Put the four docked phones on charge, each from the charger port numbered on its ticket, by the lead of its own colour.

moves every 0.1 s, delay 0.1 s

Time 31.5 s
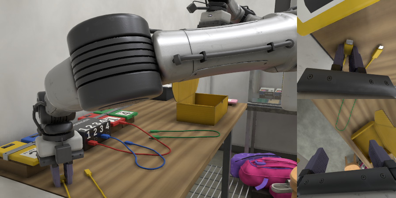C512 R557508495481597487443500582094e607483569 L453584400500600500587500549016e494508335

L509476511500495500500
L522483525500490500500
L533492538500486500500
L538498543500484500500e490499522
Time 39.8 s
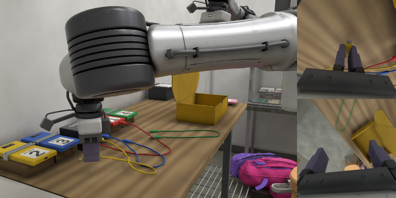C512 R557508495481597487443500582094e607483569 L466572413500600500483500599011e492505338

L484497494500518500500
L484500494500518500500
L484500494500518500500e499497502
L484500494499518500500e499495502
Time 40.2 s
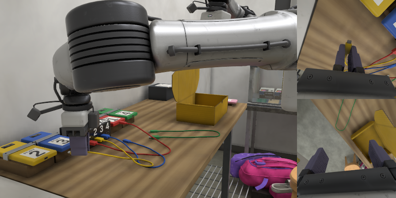C512 R557508495481597487443500582094e607483569 L460570411500600500510500600011e492505338

L484500494500518500500
L484501494500518500500
L485504494500517500500
L485510496500514500500
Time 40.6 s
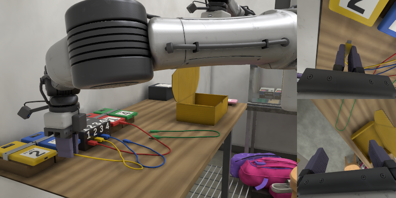C512 R557508495481597487443500582094e607483569 L453571408500600500536500593011e492505339

L487511500500510501500
L489508503
L492505503
L495502502
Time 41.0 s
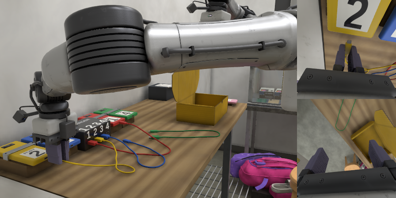C512 R557508495481597487443500582094e607483569 L448575408500600500547500589011e490507343

L498500501
hold
L500500500
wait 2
L499500501
L497500502500500499500
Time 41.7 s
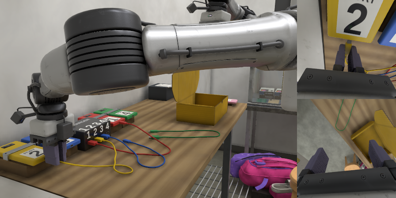C512 R557508495481597487443500582094e607483569 L447575409499600500546500589011e490507343

L496500502
L495500502
L494500503
L491501504
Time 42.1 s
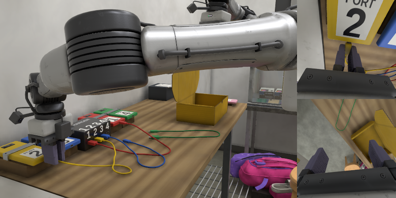C512 R558509495481597487443500582094e607483569 L446575410501600500546500589011e490507345

L490501505
L490501505
L491501504
hold
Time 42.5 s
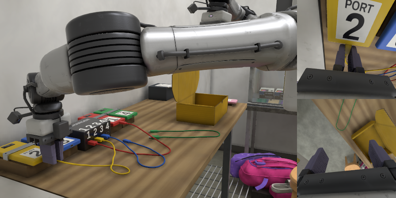C512 R558509495481597487443500582094e607483569 L445575410501600500546500589011e489507346

L495501502
L499501500
L500501500
hold
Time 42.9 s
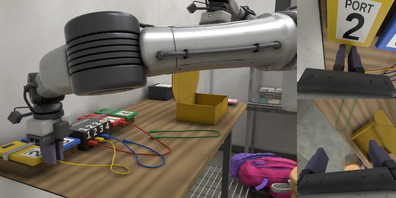C512 R557509495481597487443500582094e607483569 L445575410501600500546500589011e489507345

hold
L500500501500500500515
hold
hold
hold
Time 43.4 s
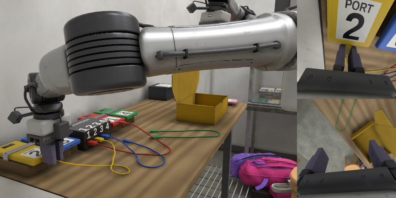C512 R557508495481597487443500582094e607483569 L445575410500600500546500589016e490507345

hold
hold
L500499499
L503491498
L508482499e502488493
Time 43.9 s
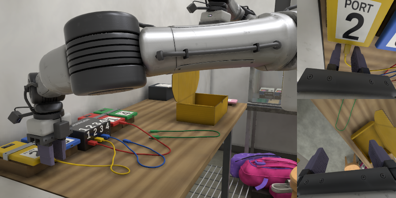C512 R557508495481597487443500582094e607483569 L445574410500600500546500589026e490507344

L516478509500501500500
L523480521500503500500
L528488533500504500500
L530495539500504500500
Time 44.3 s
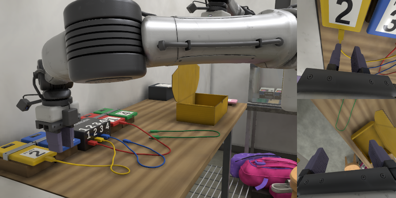C512 R557508495481597487443500582094e607483569 L453566415500600500549500587026e489503346

L530499541500504500500
L529500541500504500500e491498528
L529500541500504500500e492497531
L529499542500504500500e493499532
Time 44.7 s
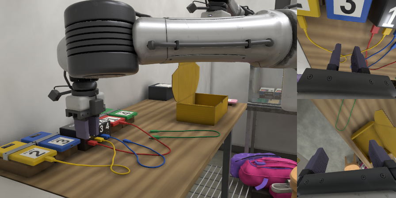C512 R557508495481597487443500582094e607483569 L466565433500600500554500584026e486502357

L530499541500504500500e494501534
L530499541500504499500e495500535
L529499540500504499500e497500536
L527500538501504500500e498500535
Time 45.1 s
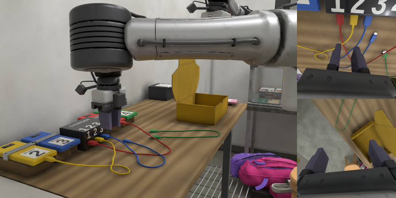C512 R557508495481597487443500582094e607483569 L479565450500600499559500581026e484502373

L521500529
L514499519500502500500
L506500509
L502500504
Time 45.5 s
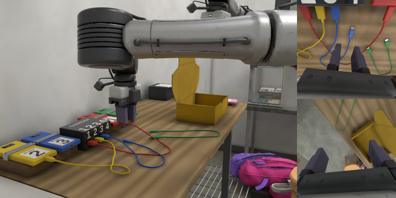C512 R557508495481597487443500582094e607483569 L487565461500600500562500578026e485502381

hold
hold
hold
L501512501500499500496
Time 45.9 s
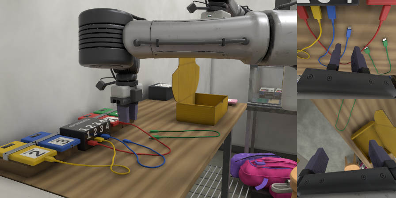C512 R557508495481597487443500582094e607483569 L487565462500600500562500578026e485502382

L503526502500498500500
L503536502500498500500
L502537502
L501530500
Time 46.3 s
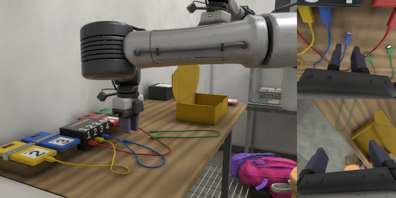C512 R557508495481597487443500582094e607483569 L488578462500600500560500580022e485510384

L500520500e501508503
L499510500
L500504500
hold
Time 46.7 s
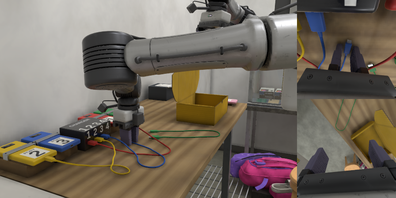C512 R557508495481597487443500582094e607483569 L488584462500600500560500580022e485513385

hold
hold
L499500500500499500478
hold
L500500500500500500500
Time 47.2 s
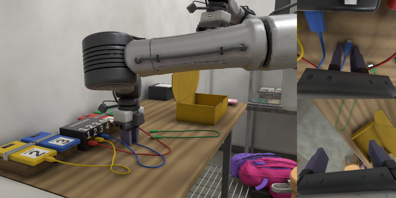C512 R557508495481597487443500582094e607483569 L488584462500600500559500580022e485513385

hold
hold
hold
hold
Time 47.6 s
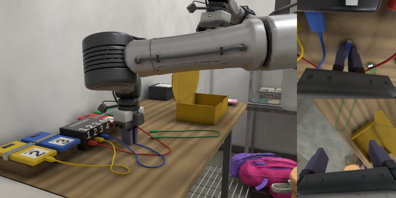C512 R557508495481597487443500582094e607483569 L488584462500600500560500580011e485513385

hold
L500494500
L500483500
L497473496
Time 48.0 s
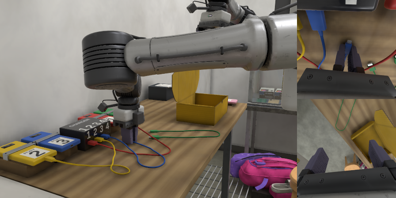C512 R557508495481597487443500582094e607483569 L488581462500600500560500580011e485511384

L491468488500499500500
L483472477500497500500
L475485467500495499500e500490467
L470496461500495499500e501493465
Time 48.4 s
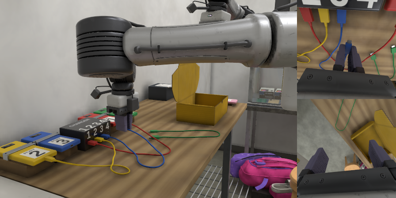C512 R557508495481597487443500582094e607482569 L481570454500600500556500583011e484505374

L469500459500495500500
L469500458499495500500
L468499458500494500500
L471505463500495500500
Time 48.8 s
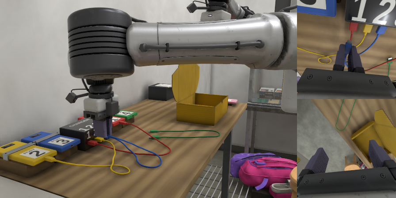C512 R557508495481597487443500582094e607483569 L467570436501600500550499587011e486505359

L475512472500496501500
L481514485e501502496
L487510497e499500504
L492504503e499502505
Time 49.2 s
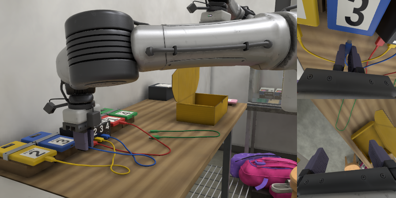C512 R557508495481597487443500582094e607483569 L459574429500600500547500589011e487506355

L496503502
L498501501
hold
hold
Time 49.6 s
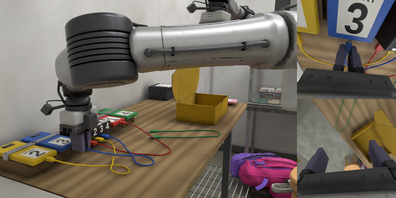C512 R557509495481597487443500582094e607483569 L457575429500600500547500588011e487507356

hold
L499500501
L497500501
L496500502
L495500502
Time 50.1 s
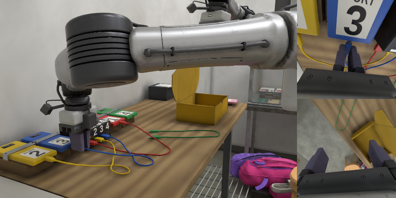C512 R557508495481597487443500582094e607483569 L457575430500600500547500588011e486507357

L493500503
L491500504
L489500505
L488500506
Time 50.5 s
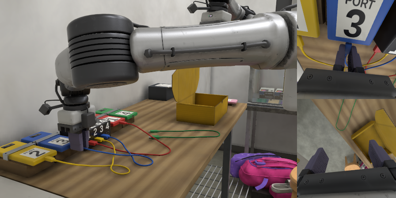C512 R558509495481597487443500582094e607483569 L456575430501600500547500588011e486507358

L489500505
L491500504
L495500502
L499500500
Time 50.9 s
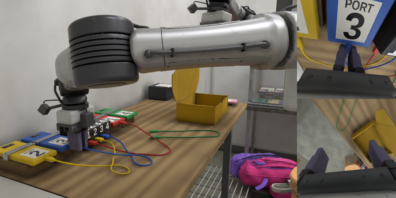C512 R558509495481597487443500582094e607483569 L455575430501600500546500589011e486507358

L500500500
hold
L500500501500500500500
hold
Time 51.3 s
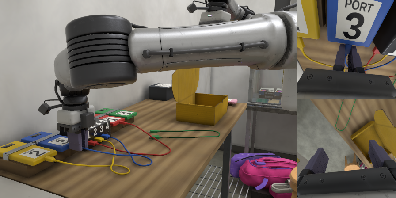C512 R557508495481597487443500582094e607483569 L455575430500600500546500589011e486507358

L500500500500500500515
hold
hold
hold
L500500500
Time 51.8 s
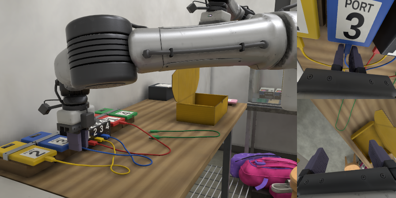C512 R557508495481597487443500582094e607483569 L455575430500600500546500589024e486507358

hold
L500498500
L503490499
L508482499500499500500
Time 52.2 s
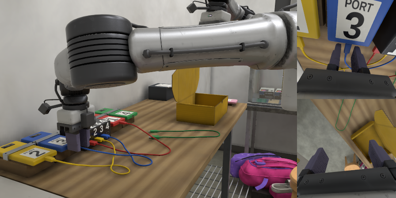C512 R557508495481597487443500582094e607483569 L456573430500600500546500589026e486507357

L519479506500496500500
L529482516500493500500e498487503
L535489526500491500500
L537497532500489500500
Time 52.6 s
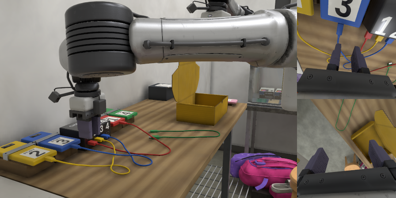C512 R557509495481597487443500582094e607483569 L467566436500600500538500592026e486502358

L538500534500488500500
L538501533500489499500
L538501533500489499500e496499530
L539501533500488500500
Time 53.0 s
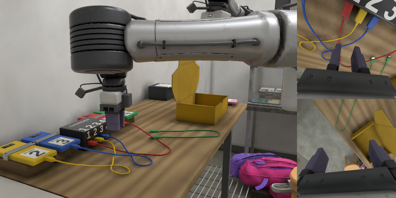C512 R557508495481597487443500582094e607483569 L484566450500600500522500598026e485503370

L538501533500488500500
L538501533500488500500
L537501533500489500500
L535501531501489500500e503500535
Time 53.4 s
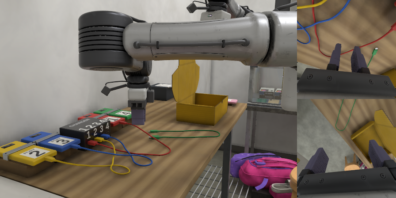C512 R557508495481597487443500582094e607483569 L500566464499600499504501600026e485504386

L527500524501491499500
L518500515500494499500
L509500507
L503500503
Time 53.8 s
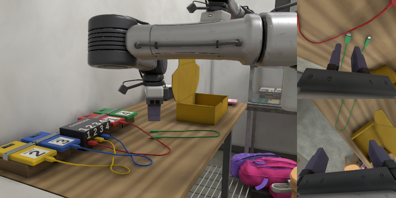C512 R557508495481597487443500582094e607483569 L509567471500600500495500600026e486504394

hold
L500500500
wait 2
L504510501
L508522501
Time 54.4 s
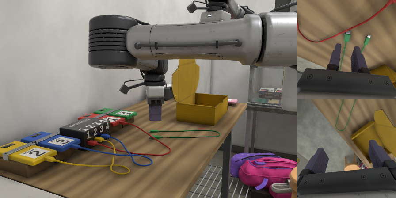C512 R557508495481597487443500582094e607483569 L509567471500600500495500600026e486505395

L509532501
L506534501
L502528501
L500518500
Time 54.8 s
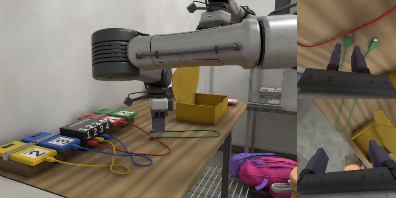C512 R557508495481597487443500582094e607483569 L512580472501600500495500600026e487513397

L500509500
L500504500
hold
hold
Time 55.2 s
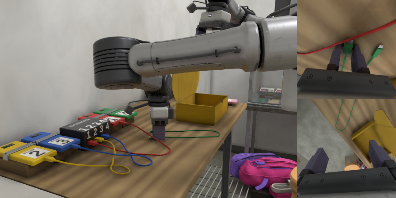C512 R557508495481597487443500582094e607483569 L512584472500600500495500600026e488515397

hold
L500499500500500500474
hold
L500500500
hold
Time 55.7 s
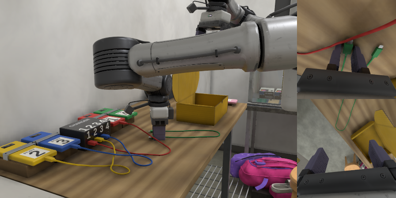C512 R557508495481597487443500582094e607483569 L512584472500600500495500600026e488515397

hold
hold
hold
hold
L500494500
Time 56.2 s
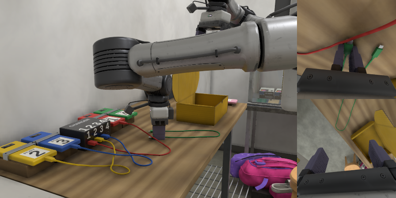C512 R557508495481597487443500582094e607483569 L512584472500600500495500600016e488515397

L500484500e498487498
L495475499500502501500e497482495
L487469497500506500500e497480493
L477475494500511500500e496482486
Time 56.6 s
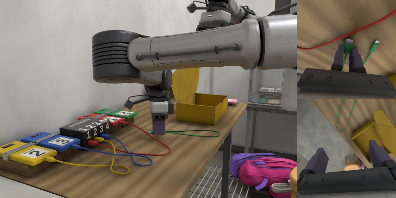C512 R557508495481597487443500582094e607483569 L511576472500600500497500600016e487508395

L469488492500515500500
L466500492500517500500
L465503492500517500500
L465504492500517500500
